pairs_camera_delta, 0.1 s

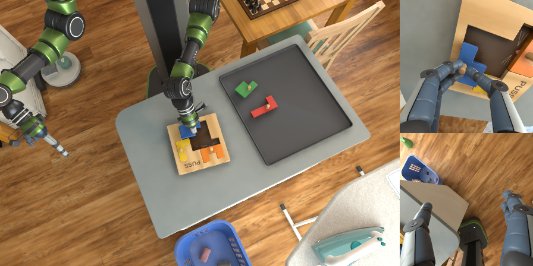R -546 50 979, 2 61 79, -92 -29 25, 126, tips 0 -75 146, 12 74 147, -12 74 147. L -41 -30 1113, 1 28 96, 46 85 -25, 2, tips 0 6 144, 12 -15 148, -12 -12 147. Base. Camera 1110, -4 -31 -95

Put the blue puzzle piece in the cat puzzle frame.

R: position x=+0 y=+0 z=+0 | L: position x=+0 y=+2 z=+6 rotation rx=+0.5 ry=-0.1 rz=+0.0 grip=-2 thumb thumb_x=+0 thumb_y=-5 thumb_z=-2 index index_x=+0 index_y=+6 index_z=-2 middle middle_x=+0 middle_y=+4 middle_z=-2 | base forward=+0 left=+0 turn_left=+0.0
